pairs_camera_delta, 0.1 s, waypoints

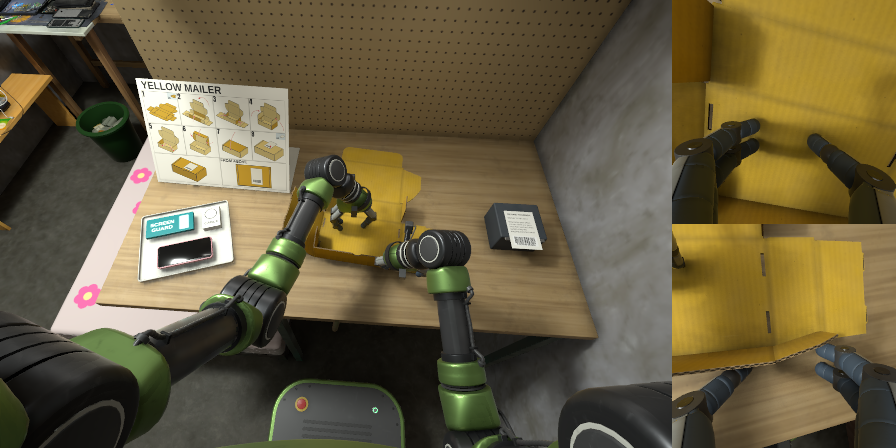R 170 110 840, 18 31 94, 98 7 -21, 66, tips 0 -42 146, 12 41 147, -12 40 147. L 46 0 947, 0 51 86, 100 3 -1, 50, tips 0 34 146, 12 -33 147, -12 -33 147. Base. Camera 829, 0 -52 -86

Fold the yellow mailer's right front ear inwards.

R: position x=+2 y=-9 z=+8 rotation rx=+6.6 ry=-6.2 rz=-12.9 grip=-1 thumb thumb_x=+0 thumb_y=+0 thumb_z=+0 index index_x=+0 index_y=+0 index_z=+0 middle middle_x=+0 middle_y=+0 middle_z=+0 | L: position x=-2 y=+8 z=+11 rotation rx=-0.4 ry=+0.0 rz=-0.1 thumb thumb_x=+0 thumb_y=+1 thumb_z=+1 index index_x=+0 index_y=+1 index_z=+0 middle middle_x=+0 middle_y=+1 middle_z=+0 | base forward=+0 left=+0 turn_left=+0.0
